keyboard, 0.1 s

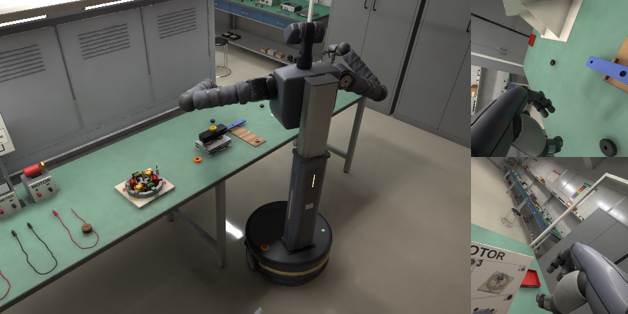R 592 894 2253, 6 89 45, -15 -44 89, 22, tips 15 21 124, 15 73 126, 6 43 74, -10 41 66, -21 39 59. L -87 1090 2047, -21 88 44, -86 5 -51, 41, tips 15 -19 124, 24 -75 125, 6 -75 125, -10 -40 66, -21 -39 59. Base. Camera 1997, 0 59 81, 100 -1 0

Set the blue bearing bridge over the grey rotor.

R> x1 L> d9 f4 s6 k3 e7 j2 x1
